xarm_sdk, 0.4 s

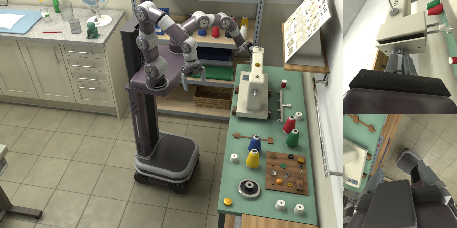R 298 -247 332, 13 -3 -99, -70 -71 -7, 94. L 540 335 213, 59 -76 28, 50 8 -86, 16. Base. Camera 718 -1611 1418, -28 69 -67, 94 34 -4
right.set_servo_cartesian([298.3, -247.2, 331.5, -176.0, -6.7, -44.8])
right.set_gripper_position(850)
left.set_servo_cartesian([540.2, 335.0, 213.1, -72.3, 25.0, -134.1])
left.set_gripper_position(148)
base.move(0.0, 0.0, 0.0)

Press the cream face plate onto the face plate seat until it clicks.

right.set_servo_cartesian([298.3, -247.2, 331.6, -175.9, -6.8, -44.8])
left.set_servo_cartesian([540.6, 330.9, 213.2, -72.3, 25.0, -134.3])
left.set_gripper_position(0)
